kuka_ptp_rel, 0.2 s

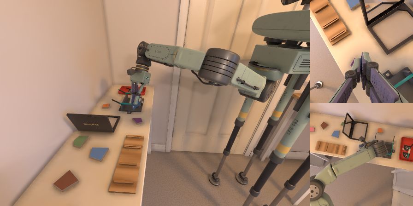R joints -31 111 91 94 93 101 -107, 787 -70 116, 25 38 -89, 73 -67 -8, 1. Torso joints 548. Base. Camera 772 536 440, -12 -87 -48, -99 12 3

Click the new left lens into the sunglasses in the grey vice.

PTP_REL {A1 6.58, A2 0.12, A3 2.47, A4 -4.96, A5 -1.26, A6 4.08, A7 -7.54}
GRIP(0.0)
